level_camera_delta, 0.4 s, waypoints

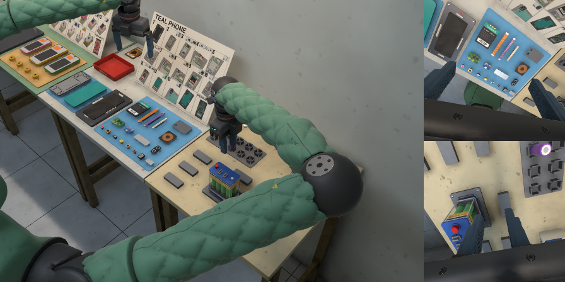R 51 943 915, 5 100 -6, 68 1 74, 32. L -262 788 1218, 0 100 0, 93 0 -37, 110. Camera 1882, 0 71 70, 100 0 0

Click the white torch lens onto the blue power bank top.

R544531641505500503500 L500499499
